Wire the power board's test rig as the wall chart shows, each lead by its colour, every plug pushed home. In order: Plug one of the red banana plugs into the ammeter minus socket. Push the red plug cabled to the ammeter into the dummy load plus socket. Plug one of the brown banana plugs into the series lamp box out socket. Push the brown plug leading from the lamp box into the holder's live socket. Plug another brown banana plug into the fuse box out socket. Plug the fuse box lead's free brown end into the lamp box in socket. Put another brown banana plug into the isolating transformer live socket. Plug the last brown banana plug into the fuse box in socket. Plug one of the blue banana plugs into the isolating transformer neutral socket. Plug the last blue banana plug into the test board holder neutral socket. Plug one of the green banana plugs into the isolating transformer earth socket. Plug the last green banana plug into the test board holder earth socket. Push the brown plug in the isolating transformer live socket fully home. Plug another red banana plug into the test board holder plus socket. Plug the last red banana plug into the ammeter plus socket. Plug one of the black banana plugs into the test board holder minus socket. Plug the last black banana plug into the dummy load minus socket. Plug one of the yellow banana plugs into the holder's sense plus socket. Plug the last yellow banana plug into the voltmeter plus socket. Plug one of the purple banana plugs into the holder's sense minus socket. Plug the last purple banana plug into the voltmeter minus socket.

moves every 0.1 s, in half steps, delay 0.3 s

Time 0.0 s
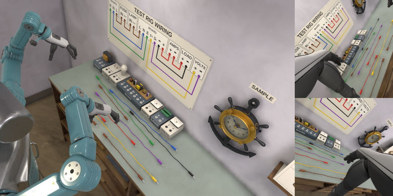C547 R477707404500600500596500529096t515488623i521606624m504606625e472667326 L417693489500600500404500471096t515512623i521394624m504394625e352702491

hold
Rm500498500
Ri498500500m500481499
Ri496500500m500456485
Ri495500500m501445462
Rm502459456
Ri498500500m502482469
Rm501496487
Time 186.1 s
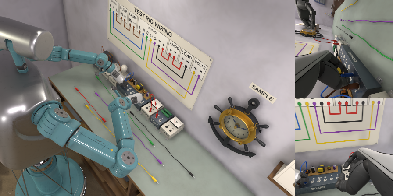C547 R511735470490571569596489525009t518530606i518564607m506544574e503709358 L497764523546583532434508575006t512468623i517438626m506455564e390719529

R547546444472486489500 L444458484t500498500m500500502
R547546444472488487500 L425458488t499495500m500500502
R545546443472488487500 L408462490t499495500
R545546443472488489500 L400464490501500502500t499497500
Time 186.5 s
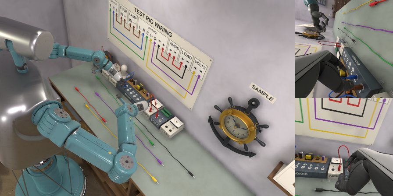C547 R520744457492585552592487536010t518530606i518564607m506544574e502703349 L492757520546583532434507575022t516480624i516431625m506455571e385716533

R545546443472486489500 L398466489m500501501
R545548443472486489500 L398478489501502502500
R545548443472488487500 L397490491503502503500m500501501
R544546445474488488500 L400504490505500505500
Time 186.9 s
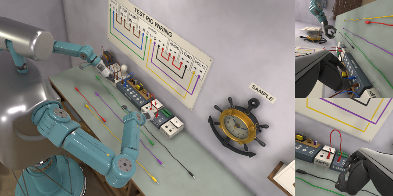C547 R530754444495594534587487547010t518530606i518564607m506544574e501699345 L473748518546583533434507575017t515476624i516431625m506456573e368714540

R540542448476490490500 L406514489505500505500
R530532462482492491500e503492503 L428514493503500505500
R520522476487494495500e503494503 L453510497503500505500
R511510488493498496500 L478506499
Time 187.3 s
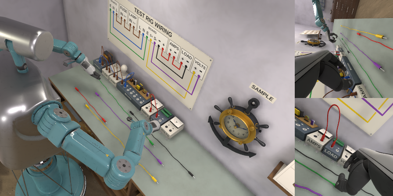C547 R540764431501599514581491558010t518530606i518564607m506544574e500698343 L452745516544583535434503575016t515475624i516431625m506457574e349709542

hold
R500500500500500500500
hold
hold
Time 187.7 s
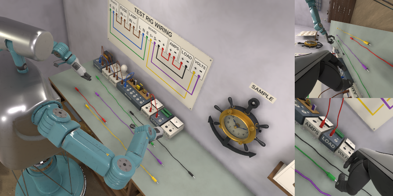C547 R545769425505600504578494562010t518530606i518564607m506544574e500698343 L440747515542583537434500575016t515475624i516431625m506457574e339706541

R500516500 L500500500
R500534500500502500500
R499548498
R499550498500502500500
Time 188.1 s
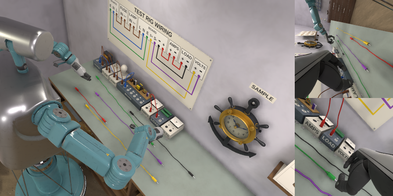C547 R545769425505600504578494562010t518530606i518564607m506544574e500698343 L440747515542583537434500575016t515475624i516431625m506457574e339706541

R500540498
R500528498
R500518500
R500512500
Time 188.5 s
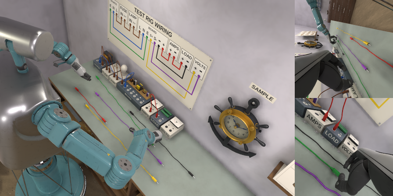C547 R545778425505600504579494561010t518530606i518564607m506544574e500701345 L440747515542583537434500575016t515475624i516431625m506457574e339706541

R500506500
hold
hold
Rt500505500i500495500
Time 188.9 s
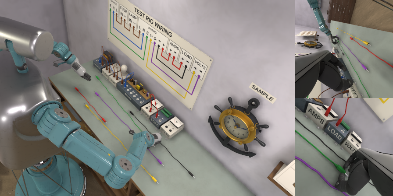C547 R545782424505600504579494561010t518530606i518564607m506544574e500704346 L440747515542583537434500575016t515475624i516431625m506457574e339706541

hold
hold
Ri500495500
R500502500
Rt500497500i500499500
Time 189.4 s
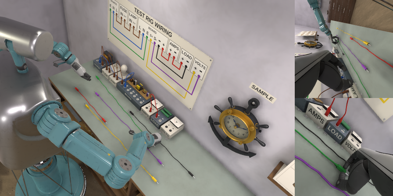C547 R545783424505600504579494561004t517533606i518560608m506544574e500704346 L440747515542583537434500575016t515475624i516431625m506457574e339706541

Rt500500499i500499498m500500499
Ri501498498m500500497
Rt501503499i501497498
Ri500497500m500500497
Rm500500497
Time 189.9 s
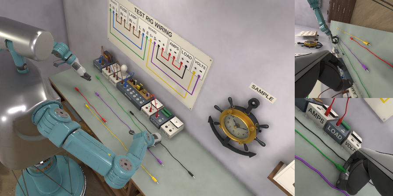C547 R545783424505600504579494561003t517533605i518558607m506544573e500704346 L440747515542583537434500575016t515475624i516431625m506457574e339706541

Rm500500497
Rt500502500i501497499m500500497
Rm500500497
R500498500
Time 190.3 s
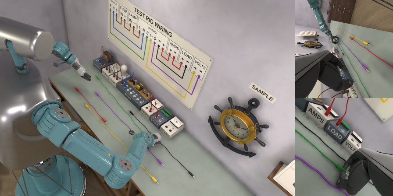C547 R545783424505600504579494561002t518534605i518558608m507544569e500704346 L440747515542583537434500575016t515475624i516431625m506457574e339706541

R500494500t500502499m500501498
R500488500t500503499i500496498m500501498
R500482502
R500478502
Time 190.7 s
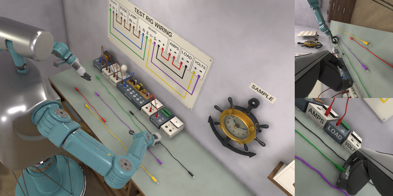C547 R545782424505600504579494561002t518534606i519558608m507544566e500704346 L440747515542583537434500575016t515475624i516431625m506457574e339706541

R496470507501502502500t500503499
R488460514505506503500
R480446524507510506500
R469432536510514509500
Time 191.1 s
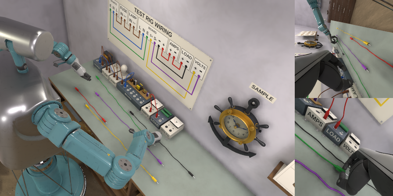C547 R545779425505600504579494561001t518535606i519557608m507545564e500702345 L440747515542583537434500575016t515475624i516431625m506457574e339706541

R462420544514516510500
R458418547516518510500
R458414547516518510500
R455414549516518512500e514486520
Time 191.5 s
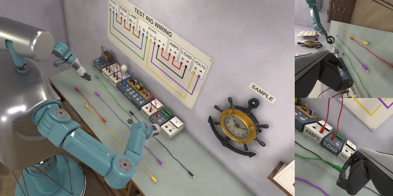C547 R539766431501599510584494554001t518535606i519557608m507545564e501700344 L440747515542583537434500575016t515475624i516431625m506457574e339706541

R455414549514518512500
R455416549514518512500
R456416547516518510500
R458416547516520510500
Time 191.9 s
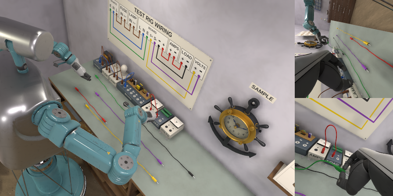C547 R530747442495597522591495541001t518535606i519557608m507545564e502697347 L440747515542583537434500575016t515475624i516431625m506457574e339706541

R457414549516520512500
R455414549516518512500
R455416549516518510500e519480566
R455416549514518510500
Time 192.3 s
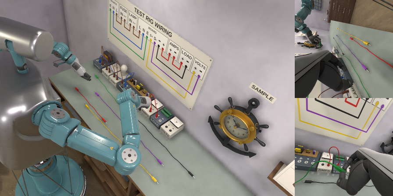C547 R520729452492594534596498527001t518535606i519557608m507545564e506696355 L440747515542583537434500575016t515475624i516431625m506457574e339706541

R455416549514516512500
R455418549516514512500
R455420551516508510500
R452422554516500510500
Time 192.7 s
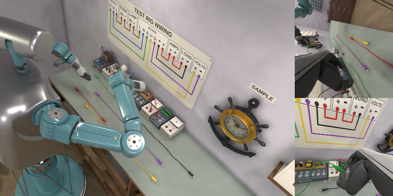C547 R511711463490589545599504514001t518535606i519557608m507545564e510692369 L440747515542583537434500575016t515475624i516431625m506457574e339706541

R451426558516490512500
R448430561516482512500e494472556
R448432561516478510500e494474550
R448432561516478510500e489474553
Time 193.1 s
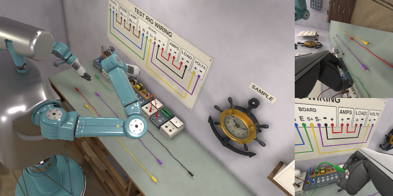C547 R500694474485582556599511511001t518535606i519557608m507545564e512687385 L440747515542583537434500575016t515475624i516431625m506457574e339706541

R448434561516476510500
R447432563518476511500
R448434561518476513500
R448432561518476513500
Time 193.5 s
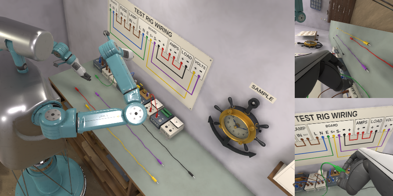C547 R489679488469574560595516528001t518535606i519557608m507545564e510681398 L440747515542583537434500575016t515475624i516431625m506457574e339706541

R447434563516478510500
R447432563516478510500
R450434560516478510500
R456436555516480510500
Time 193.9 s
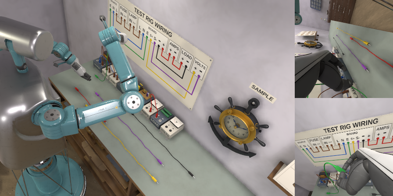C547 R477664501453563562586520546001t518535606i519557608m507545564e506677409 L440747515542583537434500575016t515475624i516431625m506457574e339706541

R462442544515484508500
R473446533509488506500t500504498i500497499
R486454517505494503500
R494464507
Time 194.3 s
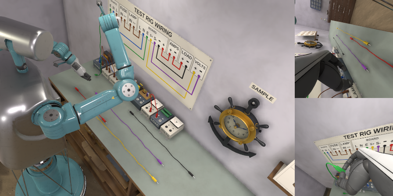C547 R466650514439553559577520561001t518535606i519557608m507545564e499672421 L440747515542583537434500575016t515475624i516431625m506457574e339706541

R500474500
R500480500
R500488500
R500492500
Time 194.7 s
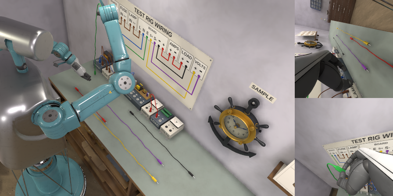C547 R463641517436549558574519565001t518535606i518557608m507545564e495667426 L440747515542583537434500575016t515475624i516431625m506457574e339706541

hold
hold
hold
hold
